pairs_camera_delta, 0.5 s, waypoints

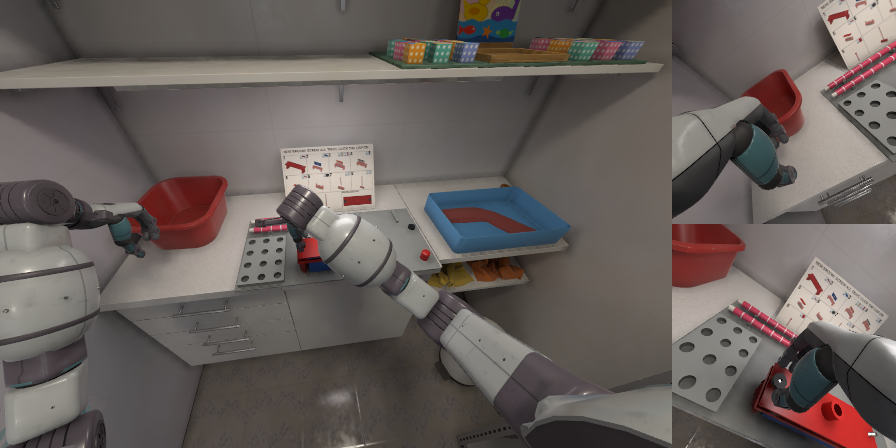R -119 53 748, 0 74 67, -13 -66 74, 41, tips 21 27 153, 30 89 154, 6 89 155. L -535 53 628, 0 75 66, 13 66 -74, 45, tips 21 -25 153, 30 -90 155, 6 -90 154. Base. Head -8 42. Camera 1552, 0 -74 -67

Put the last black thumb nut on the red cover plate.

R: position x=+98 y=-46 z=+16 rotation rx=+0.1 ry=+3.6 rz=+2.8 grip=+1 thumb thumb_x=+0 thumb_y=+0 thumb_z=+0 index index_x=+0 index_y=+0 index_z=+0 middle middle_x=+0 middle_y=+1 middle_z=+0 | L: position x=+8 y=-1 z=+1 rotation rx=+0.0 ry=+0.4 rz=+0.3 grip=-1 thumb thumb_x=+0 thumb_y=+0 thumb_z=+0 index index_x=+0 index_y=+1 index_z=+0 middle middle_x=+0 middle_y=+0 middle_z=+0 | base forward=+0 left=+0 turn_left=+0.0
